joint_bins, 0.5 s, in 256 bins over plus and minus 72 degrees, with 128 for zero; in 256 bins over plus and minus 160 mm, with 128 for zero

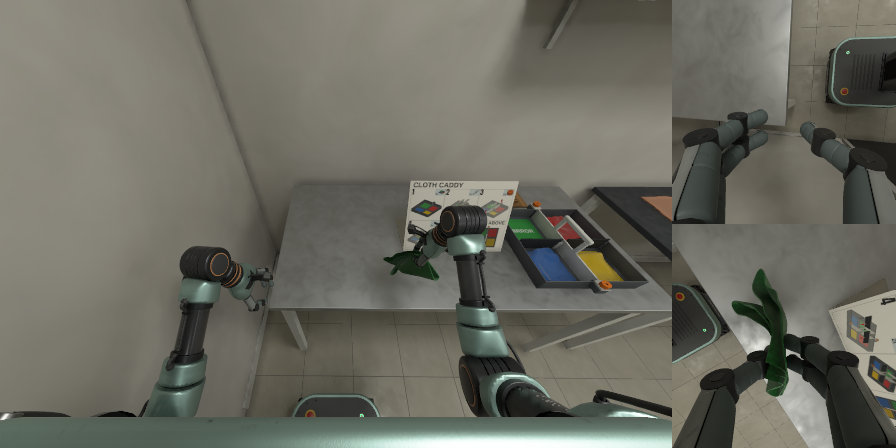R joints 14 10 107 16 -107 30, 521 -257 1014, 24 10 -97, 88 -43 18, 2, tips 0 -12 146, 12 6 147, -12 8 147. L joints -3 10 122 26 -107 10, 414 207 986, 16 -26 -95, -99 1 -17, 32, tips 0 25 146, 12 -24 147, -12 -24 146. Torso joints 851. Base. Head 0 49. Camera 131 0 1610, 66 0 -75, 0 -100 0

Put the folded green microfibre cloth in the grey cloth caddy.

125 141 129 137 128 157 0 128 128 128 128 128 128 128 128 128 128 128 128 128 128 128 65 128 128 128 128 128 128 128 128 128 128 128 128 128 128 128
